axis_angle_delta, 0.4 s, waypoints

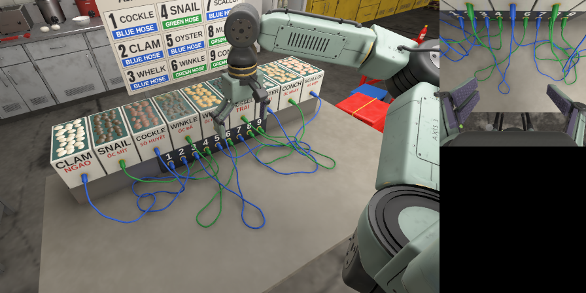R 639 -2 231, 0 0 -100, -1 -100 0, 120. Base. Camera 213 266 608, 68 -31 -67, -47 -88 -6

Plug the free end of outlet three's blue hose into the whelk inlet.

done
